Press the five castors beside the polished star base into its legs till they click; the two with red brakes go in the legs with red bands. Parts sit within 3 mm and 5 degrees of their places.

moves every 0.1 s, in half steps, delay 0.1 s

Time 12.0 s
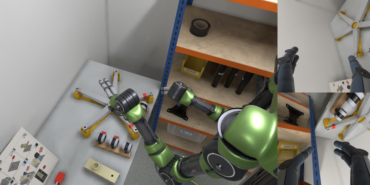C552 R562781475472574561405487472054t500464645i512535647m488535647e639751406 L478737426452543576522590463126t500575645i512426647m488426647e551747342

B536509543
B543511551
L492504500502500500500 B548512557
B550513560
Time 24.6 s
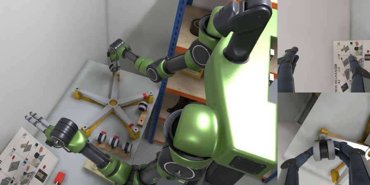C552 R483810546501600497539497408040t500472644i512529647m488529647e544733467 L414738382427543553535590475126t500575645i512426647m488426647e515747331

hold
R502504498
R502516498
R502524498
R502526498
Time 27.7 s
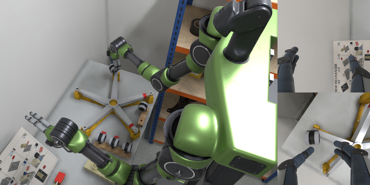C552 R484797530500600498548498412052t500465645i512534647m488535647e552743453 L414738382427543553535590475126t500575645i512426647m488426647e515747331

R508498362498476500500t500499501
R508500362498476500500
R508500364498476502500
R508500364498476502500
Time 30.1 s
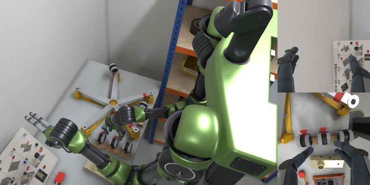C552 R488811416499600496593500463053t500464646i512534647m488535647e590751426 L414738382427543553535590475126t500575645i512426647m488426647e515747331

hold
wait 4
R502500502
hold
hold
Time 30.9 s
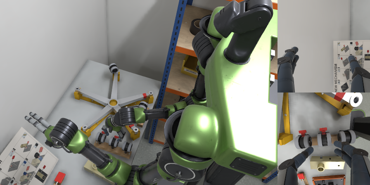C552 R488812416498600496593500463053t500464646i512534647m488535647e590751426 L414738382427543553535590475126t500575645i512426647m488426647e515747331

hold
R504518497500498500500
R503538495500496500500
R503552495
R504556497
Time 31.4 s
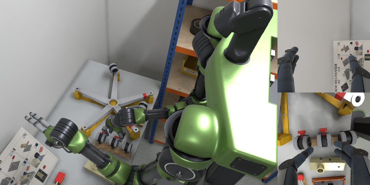C552 R488816416499600496594500465053t500464646i512534647m488535647e590751426 L414738382427543553535590475126t500575645i512426647m488426647e515747331

R504556497
R502552500
R502534500
hold
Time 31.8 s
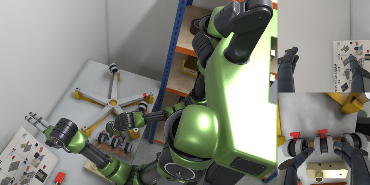C552 R488826416499600496594500465053t500464646i512534647m488535647e589751426 L414738382427543553535590475126t500575645i512426647m488426647e515747331

hold
Rt500504500i500496500m500496500
R502500500t500505500i500495500m500495500
Rt500505500i500495500m500495500
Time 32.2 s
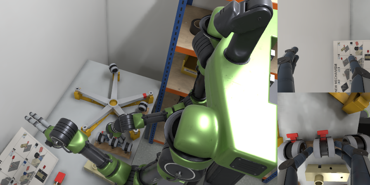C552 R488827416499600496594500465050t500466646i512533647m488533647e589751426 L414738382427543553535590475126t500575645i512426647m488426647e515747331

R502500500t500505500i500495500m500495500
Rt500502500i500499500m500499500
Rt500513497i500490498m500490498
Rt500526490i500480494m500480494
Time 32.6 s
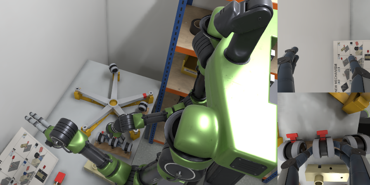C552 R488827416499600496594500465043t500470646i512530647m488530647e589751426 L414738382427543553535590475126t500575645i512426647m488426647e515747331

Rt500534484i500472490m500472490
Rt500533485i500472490
Ri500470490m500471490
Rm500470490
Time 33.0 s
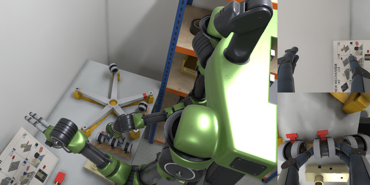C552 R488827416499600496594500465040t500473644i512530647m488530647e589751426 L414738382427543553535590475126t500575645i512426647m488426647e515747331

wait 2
R502476500
R502454502
R502426502
R502408502
R502386500
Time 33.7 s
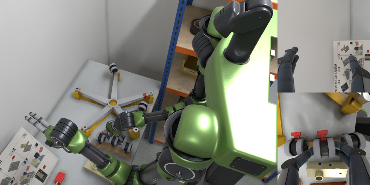C552 R488819416498600496594500465040t500473644i512530647m488530647e591751426 L414738382427543553535590475126t500575645i512426647m488426647e515747331

R505374503
R516376519502504500500
R532392541502512498500
R552428569503520495500
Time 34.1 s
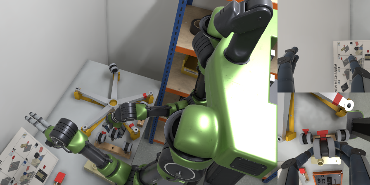C552 R489798418498600496593501464040t500473644i512530647m488530647e593751426 L414738382427543553535590475126t500575645i512426647m488426647e515747331

R566464587503526493500
R566496587503524493500
R554516571503520495500
R535526542
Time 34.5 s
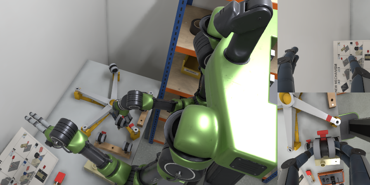C552 R500792432501600497587498452040t500473644i512530647m488530647e601750424 L414738382427543553535590475126t500575645i512426647m488426647e515747331

R518530517
R507526503
R504522497502502500500
R505514495
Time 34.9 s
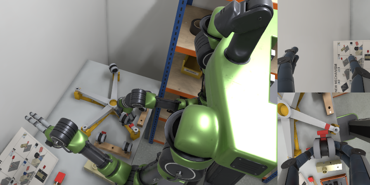C552 R502797435502600498586498448040t500473644i512530647m488530647e603749423 L414738382427543553535590475126t500575645i512426647m488426647e515747331

hold
hold
hold
hold
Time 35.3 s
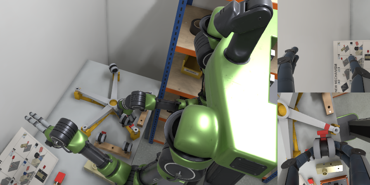C552 R503799435502600499585498448040t500473644i512530647m488530647e603749424 L414738382427543553535590475126t500575645i512426647m488426647e515747331

R519502502t500531487i500470489
R540506505
R565512508
R580514511
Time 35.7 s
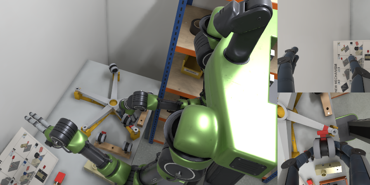C552 R508800435502600499585498448040t500473644i512530647m488530647e609747423 L414738382427543553535590475126t500575645i512426647m488426647e515747331

R580516511
R569516509
R548520505
R527522503
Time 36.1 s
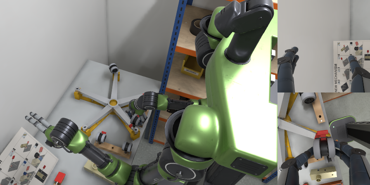C552 R520803437502600499585498448040t500473644i512530647m488530647e620743421 L415738382427543553535590475126t500575645i512426647m488426647e515747331

R513524502
R506526501
R504526499
R504524499
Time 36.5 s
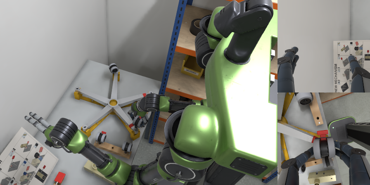C552 R521808437502600499585498448040t500473644i512530647m488530647e621742420 L414738382427543553535590475126t500575645i512426647m488426647e515747331

R502516498
hold
hold
R502500500
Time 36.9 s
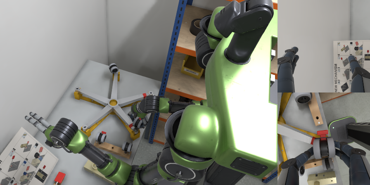C552 R521810437502600499585498448040t500473644i512530647m488530647e621743421 L414738382427543553535590475126t500575645i512426647m488426647e515747331

hold
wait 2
R502508500
R502518500
R502526500
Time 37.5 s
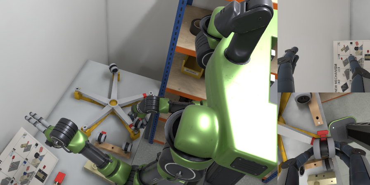C552 R521811437502600499585498448040t500473644i512530647m488530646e621743420 L414738382427543553535590475126t500575645i512426647m488426647e515747331

R502528500
R502530500
R502538500t500532486i500471491m500471491
R502536500
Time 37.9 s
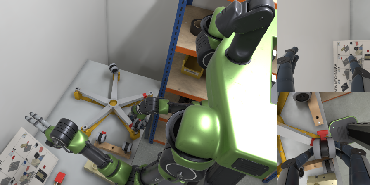C552 R521813437501600499585499448040t500474644i512531646m488531646e620743420 L415738382427543553535590475126t500575645i512426647m488426647e515747331

R504534499
R504522499
R504508499
R504498499
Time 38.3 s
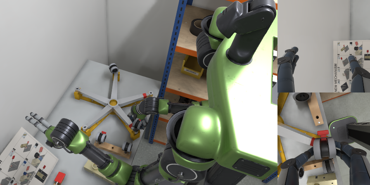C552 R521813437502600499585498448040t500474643i512531646m488531646e620743420 L415738382427543553535590475126t500575645i512426647m488426647e515747331

R504492499
R504490499
hold
hold
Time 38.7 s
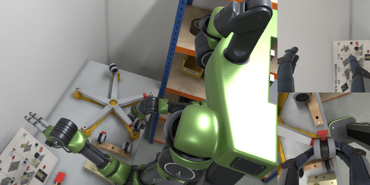C552 R521813437502600499585497448040t500473644i512530647m488530647e620743420 L414738382427543553535590475126t500575645i512426647m488426647e515747331

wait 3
R502496500t500517495i500485497m500485497
R502498500t500499500i500499500m500499500
Rt500498500i500501500m500501500
R502496500t500498500i500502500m500502500
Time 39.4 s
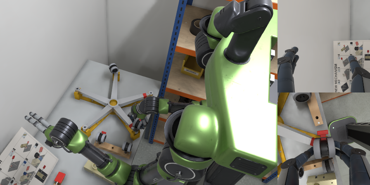C552 R521812437502600499585498448043t500471644i512531647m488532647e620743420 L414738382427543553535590475126t500575645i512426647m488426647e515747331

R502480500t500497500i500503500m500503500
R500460498i500503500m500503500
R496434489500498500500
R489420474498494502500t500497501
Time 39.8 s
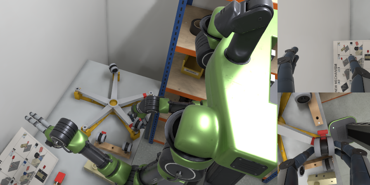C552 R521808437502600499585498448049t500468644i512534647m488534647e621742421 L414738382427543553535590475126t500575645i512426647m488426647e515747331

R473432444498490502500t500497501
R460456418498486502500t500497501
R448480400496482503500
R445496395496482503500
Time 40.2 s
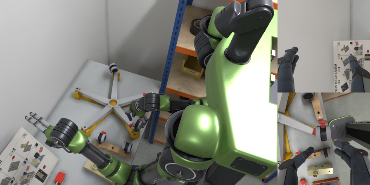C552 R516798428500600499588499453053t500465645i512535647m488535647e616745429 L414738382427543553535590475126t500575645i512426647m488426647e515747331

R451512404496482503500
R460530420496486503500
R476548448498490502500
R488562470
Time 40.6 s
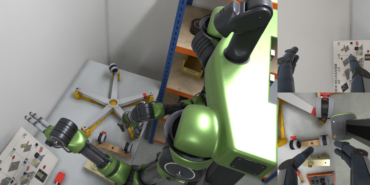C552 R507801412499600497592500462053t500465645i512535647m488535647e606748433 L414738382427543553535590475126t500575645i512426647m488426647e515747331

R497564486498498502500
R499558496
R502538500
R502518500
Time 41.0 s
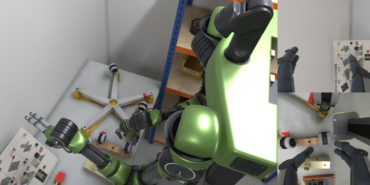C552 R506811410498600497593500463053t500465645i512535647m488535647e605748433 L414738382427543553535590475126t500575645i512426647m488426647e515747331

hold
hold
hold
R505518495500498500500
R507536493500496500500
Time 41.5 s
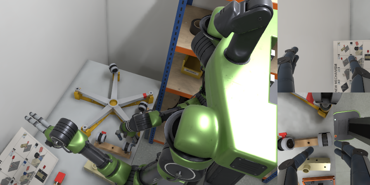C552 R506812409498600496593500463053t500465645i512535647m488535647e605748433 L414738382427543553535590475126t500575645i512426647m488426647e515747331

R507552493
R503556495
R502556498
R502550500
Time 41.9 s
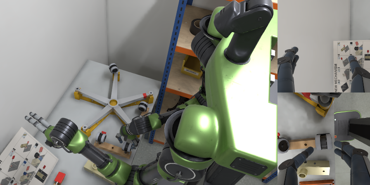C552 R507821409498600496594500465053t500465645i512535647m488535647e604748433 L414738382427543553535590475126t500575645i512426647m488426647e515747331

R502534500
hold
hold
Rt500504500i500495499m500495499
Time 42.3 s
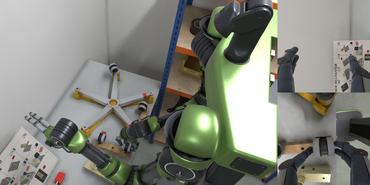C552 R507827408498600496594500465053t500465645i512535647m488535647e603749432 L414738382427543553535590475126t500575645i512426647m488426647e515747331

R502500500t500505500
Rt500505500i500494500m500495500
Rt500505500i500495500m500495500
Rt500500501i500501500m500499500
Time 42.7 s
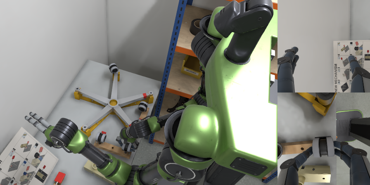C552 R507827409498600496594500465045t500469646i512530647m488531647e603749432 L414738382427543553535590475126t500575645i512426647m488426647e515747331

Rt500513497i500491498m500491498
Rt500526491i500481495m500481495
R502500500t500535484i500472491m500473491
Rt500532485
